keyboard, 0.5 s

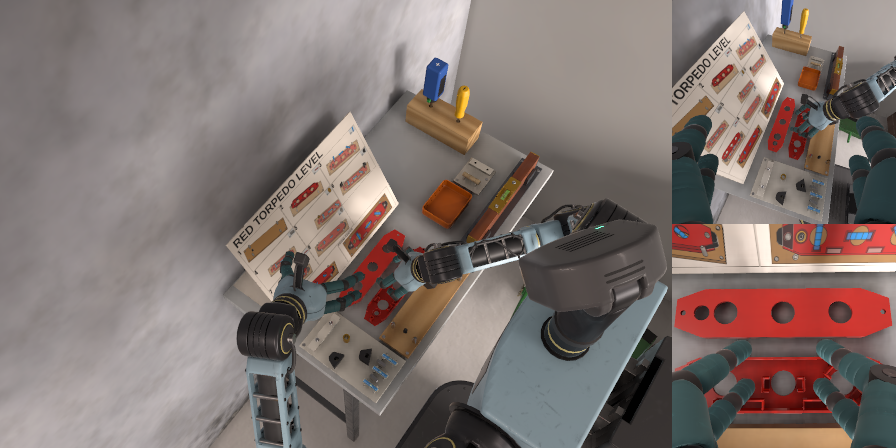R 94 1364 608, -39 87 29, 61 0 80, 51, tips 19 -33 131, 19 34 131, -19 34 131, -19 -34 131. L -57 1024 456, 33 63 70, 93 -9 -35, 112, tips 19 66 131, 19 -66 131, -19 -66 131, -19 66 131. Base. Camera 2204, -3 88 48, 100 3 0

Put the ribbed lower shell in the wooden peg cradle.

R> a2 f10
